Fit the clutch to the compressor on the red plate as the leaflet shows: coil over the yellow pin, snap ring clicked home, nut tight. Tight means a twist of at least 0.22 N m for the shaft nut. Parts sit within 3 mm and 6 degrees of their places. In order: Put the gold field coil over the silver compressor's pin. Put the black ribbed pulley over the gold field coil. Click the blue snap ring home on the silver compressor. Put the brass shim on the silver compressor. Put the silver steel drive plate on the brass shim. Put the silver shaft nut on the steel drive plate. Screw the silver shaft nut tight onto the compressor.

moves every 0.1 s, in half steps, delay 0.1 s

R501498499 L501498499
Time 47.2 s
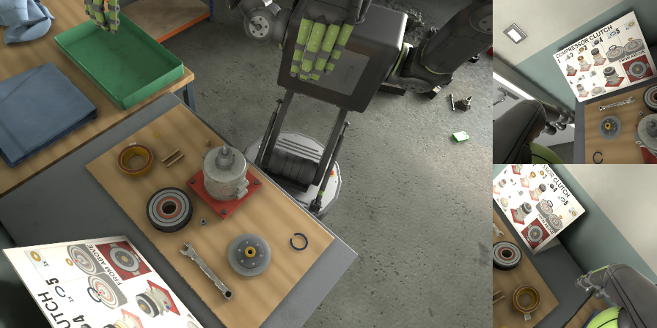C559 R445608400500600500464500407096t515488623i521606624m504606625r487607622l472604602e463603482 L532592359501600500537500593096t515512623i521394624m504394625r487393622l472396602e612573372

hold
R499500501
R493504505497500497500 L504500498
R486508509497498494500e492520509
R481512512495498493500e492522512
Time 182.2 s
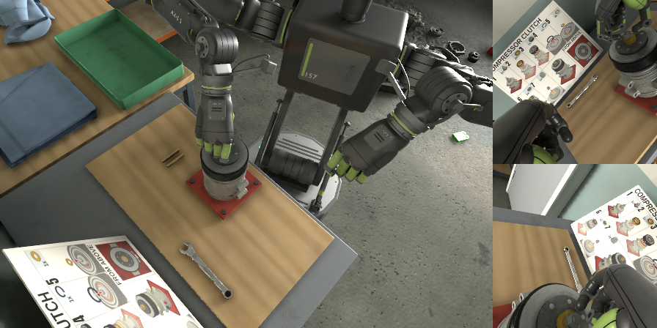C559 R498654347498600500512501401011t518528606i517566607m506544574r490540566l479540559e452608434 L559642330500600500588500547021t516478606i517428608m506456574r490460566l479461559e656613341

R500500500500406497500e474590469
R499502501501400499500e486580453
R500500503499416499500
R504498501499456499500
R503496503500486500500
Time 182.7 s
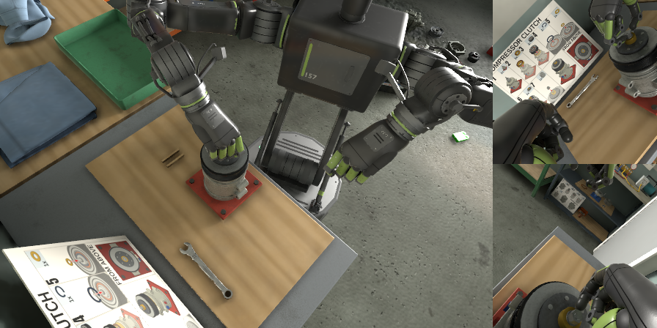C559 R498655347500600500580500440011t518528606i517566607m506544574r490540566l479539560e448626427 L559642330500600500588500547021t516478606i517428608m506456574r490460566l479461559e656613341

hold
R501498501
Rt500505500i501495500
R504500501
R504500501499502499500
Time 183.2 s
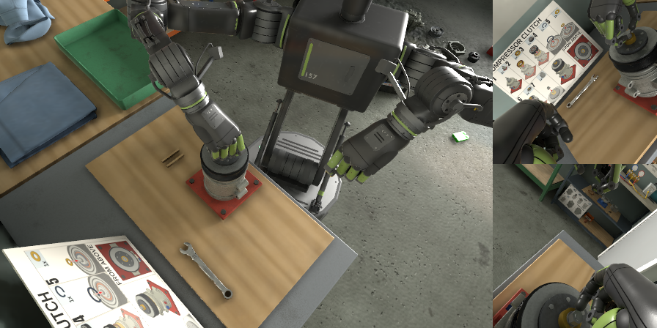C559 R499654347500600501581501442008t518530606i518564608m506544574r490540566l479539560e448626426 L560642330500600500588500547021t516478606i517428608m506456574r490460566l479461559e656613341

Ri500495500
Rt500501500
Rt500501500i500498500
Rt500503500i500501500
Rt500499500i500499500
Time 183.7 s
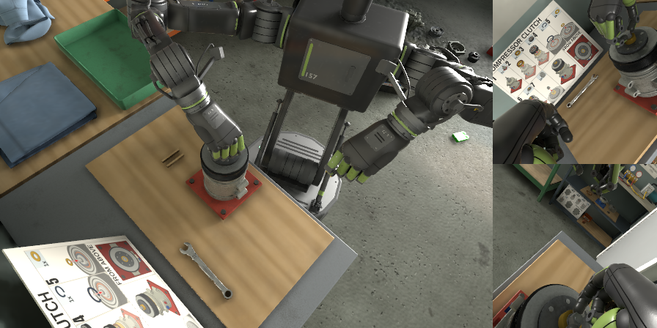C559 R499654347500600500581500441003t518534606i518560608m506544574r490540566l479539560e448626426 L560642330500600500588500547021t516478606i517428608m506456574r490460566l479461559e656613341

R500500503500508500500t501510494i502489494m500500499r500500499l500500499
R501498501500520500500t503521486i505478485m500500497r500500497l501500497
R500498503501530501500t505530478i508471476
R500498503500534500500i507472476m500500497r500500497
R502498504500534500500t504529477i507471475m500500497r500500497l501500497
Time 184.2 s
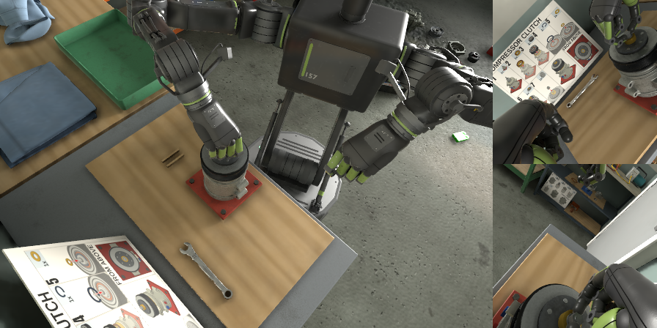C559 R499655347500600500570500428001t518536606i518560608m506544572r490540563l479539557e447626428 L560642330500600500588500547021t516478606i517428608m506456574r490460566l479461559e656613341

R503500503500536500500t504529477m500500497
R503500503501536501500m500500497r500500497
R503500503501534501500i507470474m500500497r500500497l500500498
R503500500501534501500
R503500500500536500500m500500497r500501497l500501498e503484506
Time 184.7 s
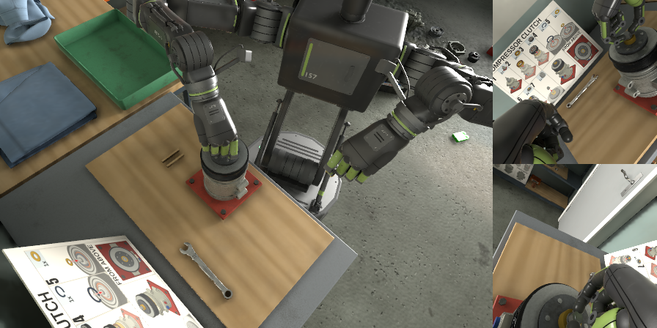C559 R499654347500600500543500410000t518537606i518560608m506544567r491540559l479539554e447624432 L560642330500600500588500547021t516478606i517428608m506456574r490460566l479461559e656613341

R503500500500536500500
R503500500501536501500m500500497l500501499
R503500500501528501500
R503500500500514500500m500501498r499501499l500501499
hold
